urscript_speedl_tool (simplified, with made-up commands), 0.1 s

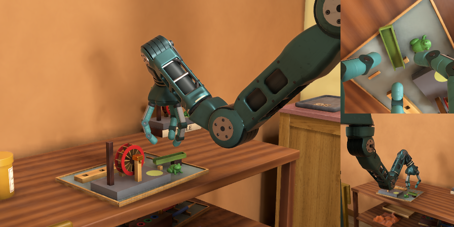R -9 325 1236, 0 100 0, -33 0 -95, 52, tips 0 -34 152, 30 17 153, -29 17 152. Camera 412, 0 21 98, 100 0 0

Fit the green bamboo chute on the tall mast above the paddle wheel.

speedl(in_tool([0.022, -0.085, 0.055, -0.01, 0.00, 0.60]), a=5)
rq_move(165)
set_thumb([0.000, 0.000, 0.000])
set_index([0.000, 0.000, 0.000])
set_middle([0.000, 0.000, 0.000])
